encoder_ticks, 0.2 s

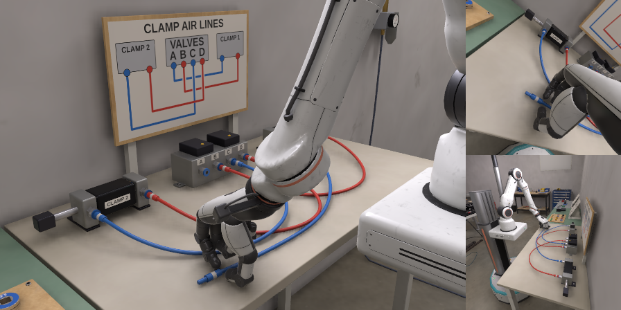R joints -64 23 136 -89 42 132, 356 322 -3, 1 -1 -100, 99 -15 1, 10, tips 24 44 154, 25 89 155, 9 62 105, -14 57 94, -31 55 84. Torso joints 523. Base. Camera -125 802 473, 65 -68 -34, -72 -69 -1
1324,2304,3594,1038,2528,3554,10,24,44,154,25,89,155,9,62,105,-14,57,94,-31,55,84,523,0,0,2048

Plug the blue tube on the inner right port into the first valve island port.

1323,2311,3593,1035,2526,3558,8,24,47,153,25,87,155,8,62,105,-14,57,93,-30,56,83,522,0,0,2048
